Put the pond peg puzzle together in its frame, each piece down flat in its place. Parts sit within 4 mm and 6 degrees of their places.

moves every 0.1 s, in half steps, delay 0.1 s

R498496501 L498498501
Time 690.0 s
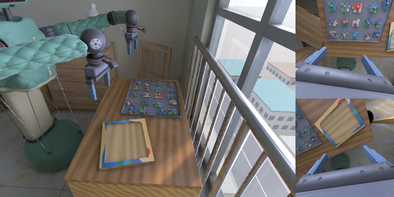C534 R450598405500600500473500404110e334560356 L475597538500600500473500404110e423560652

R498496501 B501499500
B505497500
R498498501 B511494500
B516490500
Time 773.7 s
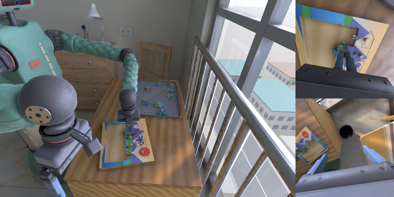C534 R457598310500600500473500404110e332566316 L478669418500600500599500512010e463606544

L497502503500498500500
L497506503
L499508503
L500506500
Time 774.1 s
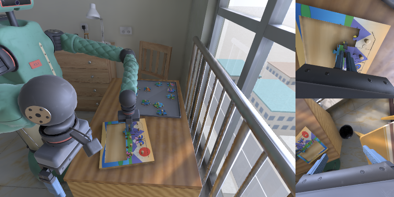C534 R457598310500600500473500404110e332566316 L477670418500600500599500513010e463607544

L498504501
hold
hold
L499496503
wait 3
L499496503500500500516
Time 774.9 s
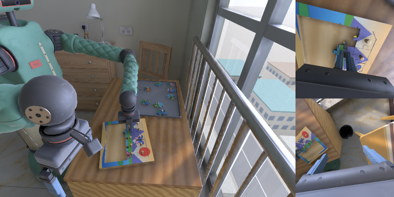C534 R457598310500600500473500404110e332566316 L477671418500600500599500513010e463607544

hold
hold
hold
L498490501
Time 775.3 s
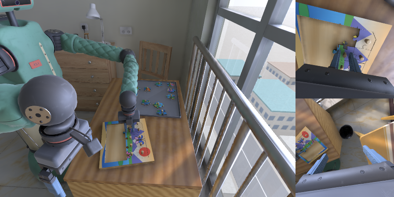C534 R457598310500600500473500404110e332566316 L478671418500600500599500513026e463607544

L498472501
L499456513
L499450541499496498500
L500458575499494498500
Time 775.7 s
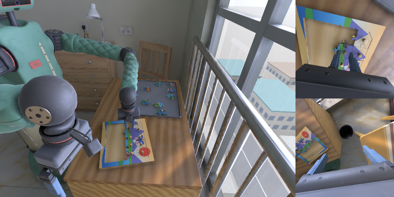C534 R457598310500600500473500404110e332566316 L478665420500600500599500514026e463605545

L500474608500492500500
L501490627501490502500
L501498637501488502500
L500498638500488500500
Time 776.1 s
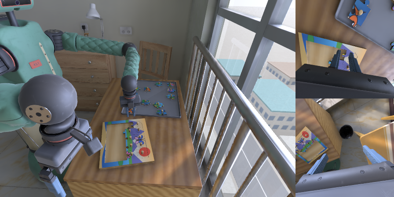C534 R457598311500600500473500404110e332566316 L478661443500600500598500520026e465602566

L500498640500488500500
L501498642501488502500
L502498637501490502500
L501498640500490500500
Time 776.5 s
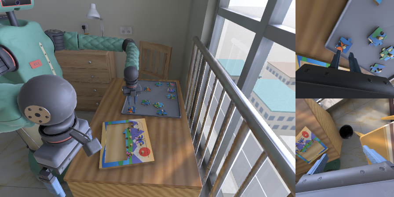C534 R457598310500600500473500404110e332566316 L478661472500600500596500529026e461603594

L500498640500488500500e458494616
L500500640501488502500e452494612
L502500637501488502500e447496608
L502504637502488499500e441496606
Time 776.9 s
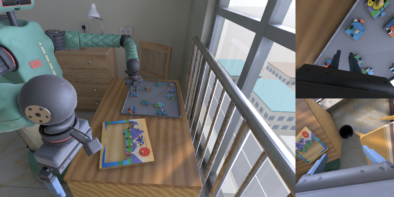C534 R457598311500600500473500404110e332566316 L479661502500600499593500537026e451601622

L500510634502490499500e438496598
L500514629501490502500e437496590
L501514610501492502500
L501514584500494500500
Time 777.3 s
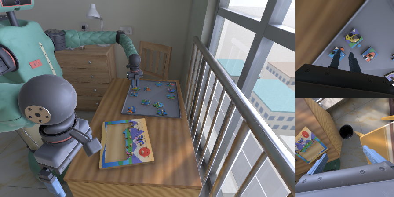C534 R457598311500600500473500404110e332566316 L479664530500600500590500544026e437599646

L500510554500496500500
L500506526500498500500
hold
hold
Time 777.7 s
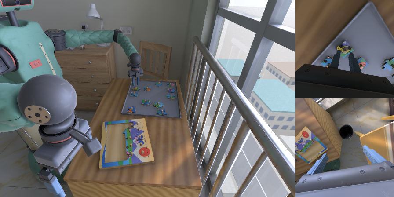C534 R457598310500600500473500404110e332566316 L479666539500600500589500546026e429599655

hold
hold
L496502501
L498512501
L498522501
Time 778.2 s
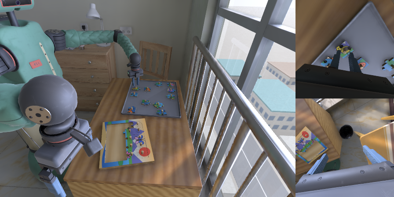C534 R457598311500600500473500404110e332566316 L479666539500600500589500546026e429599655

L498524501
L499520503
L499512503
L498506501500500500474
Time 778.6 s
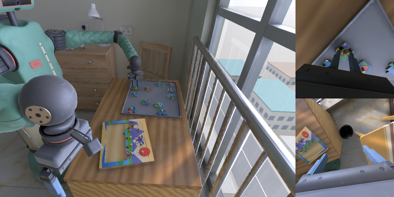C534 R457598310500600500473500404110e332566316 L479671539500600500589500546026e429601655

hold
hold
L499498503
hold
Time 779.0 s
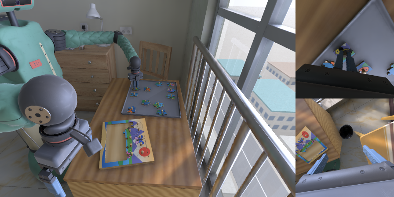C534 R457598310500600500473500404110e332566316 L479672539500600500589500546011e429602654

hold
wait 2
L500478500
L499456492500506500500
L497444465500528500500
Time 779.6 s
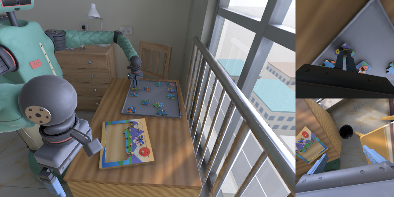C534 R457598311500600500473500404110e332566316 L479670539500600500589500546010e429601655

L495450433500550500500
L496466405500570500500e565496420
L495484387500582500500e571502404
L496492379499590498500e573502393
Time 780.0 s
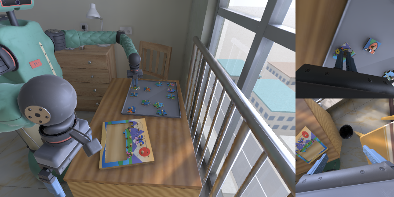C534 R457598310500600500473500404110e332566316 L479661522500600500600500505010e437599645

L496496383499588498500
L492496378498592501500
L493496380498590501500
L494498379500590500500
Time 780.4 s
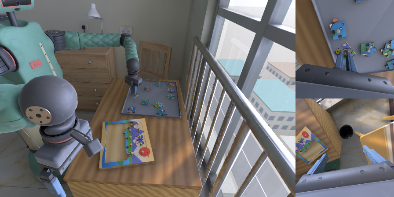C534 R457598310500600500473500404110e332567316 L478661496500600500582500442010e451599623

L495498381499590498500e545500376
L493498382497590499500e538498379
L493496382498590501500
L495498381500590500500
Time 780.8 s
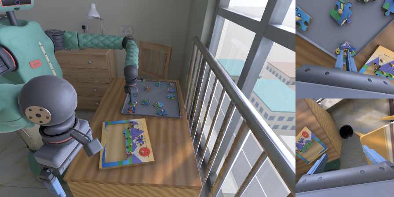C534 R457598310500600500473500404110e332566316 L477661470500600500528500404010e460599599

L495498381499590498500
L494502384497588499500
L494504390497584499500
L495506407499570498500
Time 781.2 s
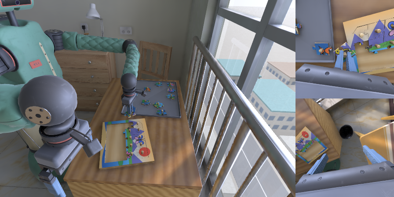C534 R457598310500600500473500404110e332566316 L476662444499600500463500407010e465598573

L496506431499552498500
L497506460498532501500
L498502484498516501500
hold
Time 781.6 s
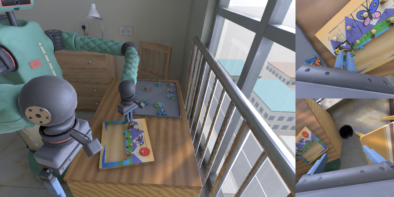C534 R457598310500600500473500404110e332566316 L476664431500600500434500425010e465599557

hold
L499498503
hold
hold
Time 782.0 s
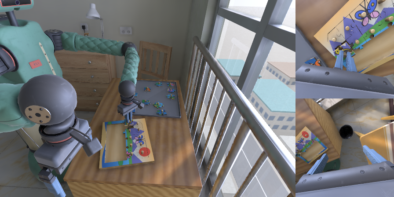C534 R457598310500600500473500404110e332566316 L475664430500600500433500426010e465599557

hold
L500496504
hold
hold
hold
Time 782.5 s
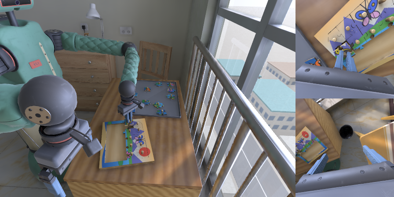C534 R457598310500600500473500404110e332566316 L476664431500600500433500426010e465599557

L499502503
L497512503
L496518501
L496518501
L499512503
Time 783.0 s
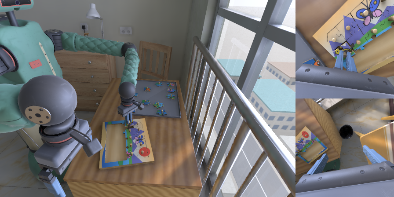C534 R457598310500600500473500404110e332566316 L475667431500600500433500426010e465600557

L499506503
hold
hold
hold
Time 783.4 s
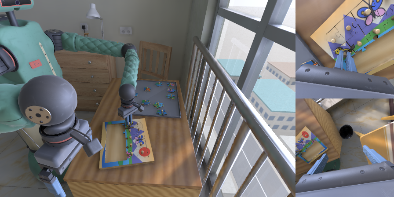C534 R457598310500600500473500404110e332566316 L475669431500600500433500426010e465601557

L498498501
hold
L498502501
L498506501
L498508501
L499508503
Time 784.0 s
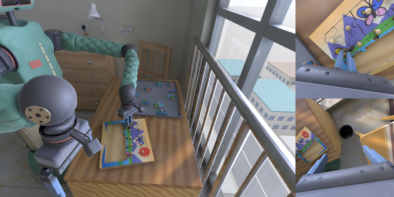C534 R457598310500600500473500404110e332566316 L475670430500600500433500426010e465602557

L499504503
hold
hold
L499498503500500500516
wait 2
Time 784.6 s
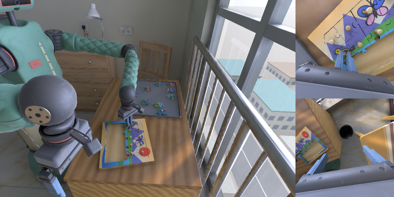C534 R457598310500600500473500404110e332566316 L475671430500600500433500426010e465603556

hold
hold
hold
L496486501
L499466503
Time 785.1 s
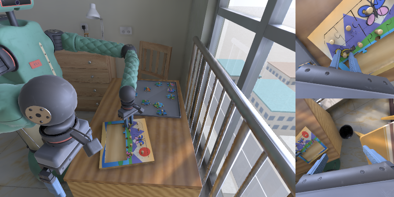C534 R457598310500600500473500404110e332566316 L475672431500600500433500426026e465603557

L506452515499498498500
L520450539500492500500
L538462569500486500500
L555478594500482500500
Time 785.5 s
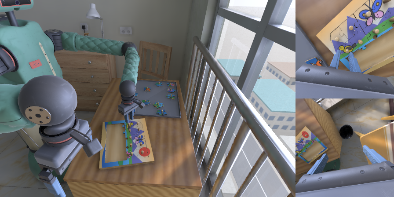C534 R457598310500600500473500404110e332566316 L477664434500600500435500424026e465599561

L566490611500478500500
L568496615500478500500
L565498612500478500500
L565498614500478500500
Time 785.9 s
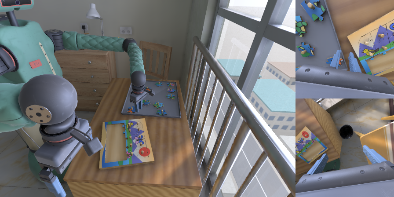C534 R457598311500600500473500404110e332566316 L491661456500600500447500415026e464597580

L567496617500476500500
L567496617500476500500
L568498615500478500500
L568498615502478499500
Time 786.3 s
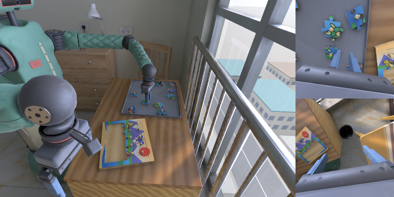C534 R457598310500600500473500404110e332566316 L505661480500600499463499407026e460597599

L565498614502478499500e483496550
L565496614500476500500
L569496617500476500500
L569498617500478500500
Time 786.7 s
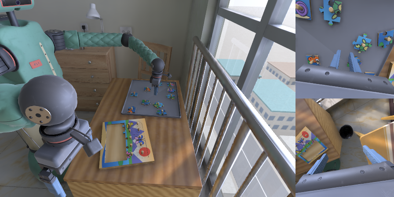C534 R457598310500600500473500404110e332566316 L520661505500600500479500402026e455596614

L569500617500478500500
L568500615500476500500
L565502614501476497500
L566510616501478497500e493504514
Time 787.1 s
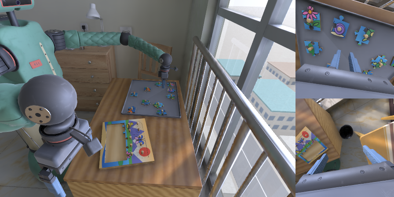C534 R457598311500600500473500404110e332566316 L535661529499600500496500400026e451596624

L558514602500480500500e497506503
L550516587500482500500e502510495
L537514565500488500500
L522508539501494497500
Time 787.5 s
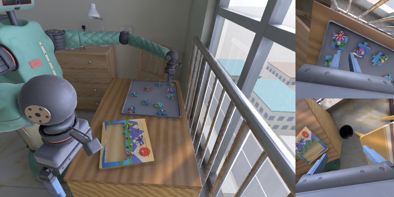C534 R457598311500600500473500404110e332566316 L548665551499600500512500401026e448596629

L509502516501496497500
L500500506
hold
hold
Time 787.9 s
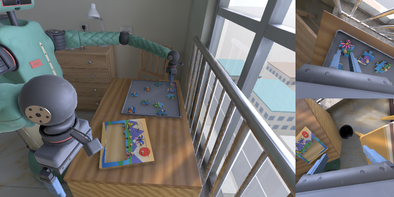C534 R457598311500600500473500404110e332566316 L551666557500600500515500401026e448597630

hold
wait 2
L497498499
hold
hold
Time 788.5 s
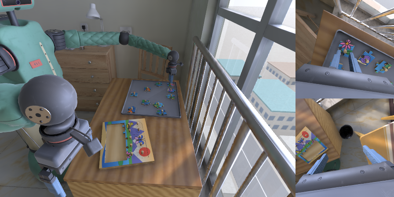C534 R457598311500600500473500404110e332566316 L551666556500600500515500401026e448597630

hold
L501502502
L500514500
L499522498
L500522500
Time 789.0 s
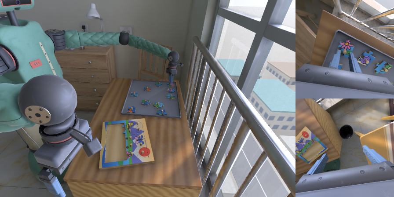C534 R457598310500600500473500404110e332566316 L551668556500600500515500401026e448597630

L499516503
L498510501
L498504501500500500474
hold
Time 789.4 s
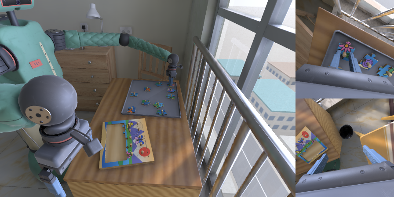C534 R457598311500600500473500404110e332566316 L551672556500600500515500401026e448599629

hold
hold
hold
hold
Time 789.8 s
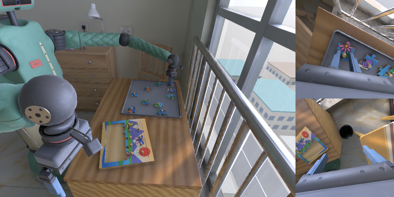C534 R457598310500600500473500404110e332566316 L551672556500600500515500401020e448599629

hold
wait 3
L494476496
L490456485
L477444453
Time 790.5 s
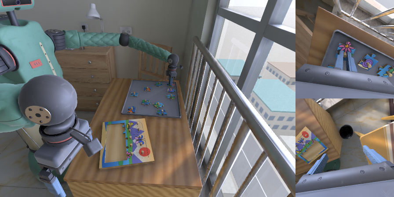C534 R457598311500600500473500404110e332566316 L551671555500600500515500401011e448599629

L463450420
L450466393500498500500
L446484384
L442494379498498501500
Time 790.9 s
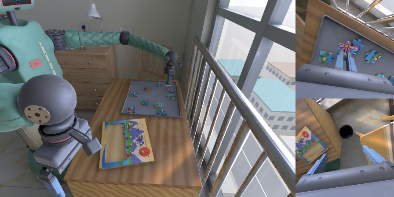C534 R457598310500600500473500404110e332566316 L544661540500600500516500401011e450596625

L442496379498498501500
L443496381500498500500e531506427
L442496377500498500500e534504417
L442496379498498501500e532508414
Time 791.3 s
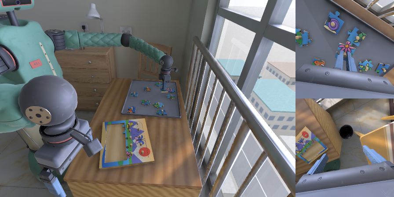C534 R457598310500600500473500404110e332566316 L532661513500600500518500402011e455596615

L442498379498498501500
L442498379500498500500
L442498379500496500500
L442496379
